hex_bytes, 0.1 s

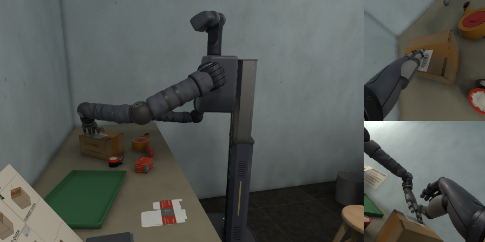R -317 321 1320, -58 37 -72, -23 -93 -29, 18, tips 15 30 124, 21 63 125, 4 63 125, -12 64 122, -27 66 109. L -445 417 1181, 0 100 2, 24 2 -97, 29, tips 55 -104 75, 27 -143 97, 2 -153 103, -18 -144 98, -40 -122 85. Base. Camera 1320, 0 25 97, 100 -1 0

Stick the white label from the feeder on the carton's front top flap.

800800800800800800CE68008008008008008008008008008008008008008008007A28657DB800800800B4780080080080080080080E7F17FA800800800800800800800800800
